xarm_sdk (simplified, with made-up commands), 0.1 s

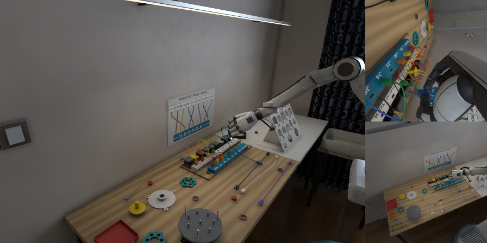R 806 30 163, 75 -2 -67, 7 100 4, 1, tips 25 50 155, 27 81 157, 9 64 89, -14 62 79, -31 60 72. Base. Camera 279 1203 717, 57 -75 -35, -80 -61 1
arm.set_servo_cartesian([805.6, 29.8, 163.4, 176.4, 48.1, 173.3])
arm.set_gripper_position(6)
arm.move_thumb(24.6, 50.0, 154.6)
arm.move_index(27.0, 80.7, 157.4)
arm.move_middle(9.0, 63.8, 88.8)
arm.move_ring(-14.5, 61.5, 78.7)
arm.move_little(-31.4, 59.6, 71.7)
base.move(0.0, 0.0, 0.0)

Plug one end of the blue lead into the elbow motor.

arm.set_servo_cartesian([845.0, 31.4, 126.6, 178.0, 50.0, 174.5])
arm.set_gripper_position(0)
arm.move_thumb(26.5, 63.7, 147.8)
arm.move_index(28.6, 67.8, 150.3)
arm.move_middle(9.1, 63.9, 88.7)
arm.move_ring(-14.7, 61.8, 78.3)
arm.move_little(-31.4, 59.5, 71.3)
base.move(0.0, -0.2, 0.0)
